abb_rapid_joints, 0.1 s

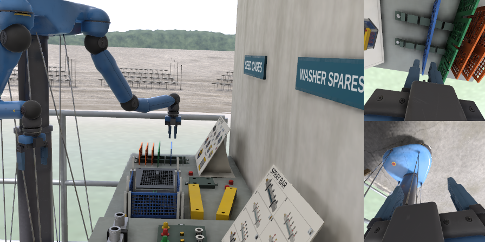R joints 0 -46 143 0 -97 0, 167 -214 995, 0 0 -100, 0 -100 0, 94. L joints 77 28 69 0 -97 -132, 203 724 965, 0 -1 -100, -82 -57 1, 22. Torso joints 831. Base. Camera 1493 -1158 1459, -54 83 -17, 83 55 4
T_ROB_R: MoveAbsJ [0.0,-46.0,143.0,0.0,-97.0,0.1], vmax, fine, tool0;
T_ROB_R: g_MoveTo 94.0;
T_ROB_L: MoveAbsJ [76.6,27.8,68.6,0.0,-96.6,-132.0], vmax, fine, tool0;
T_ROB_L: g_MoveTo 21.5;
Set_torso [830.9];
Set_base [0.0,0.0,0.0];

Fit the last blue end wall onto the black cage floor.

T_ROB_R: MoveAbsJ [0.4,-46.1,143.0,0.0,-96.9,-0.4], vmax, fine, tool0;
T_ROB_L: MoveAbsJ [76.6,27.7,68.9,0.0,-96.8,-132.1], vmax, fine, tool0;
